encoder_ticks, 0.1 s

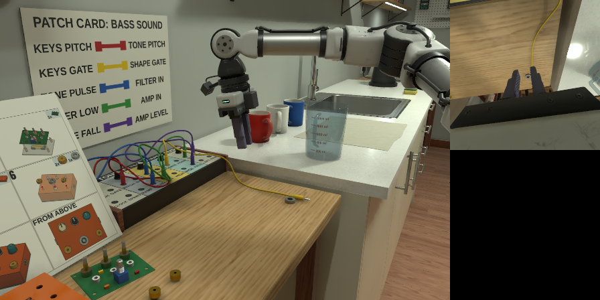R joints 63 110 -91 86 111 -101 18, 733 -186 100, -17 -5 -98, 10 -99 4, 23. Torso joints 617. Base. Camera 339 546 342, 50 -81 -30, -85 -52 0
2760,3294,1009,3024,3308,903,2248,23,617,0,0,2048

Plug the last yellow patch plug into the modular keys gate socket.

2737,3280,935,3006,3352,787,2216,23,617,0,0,2048
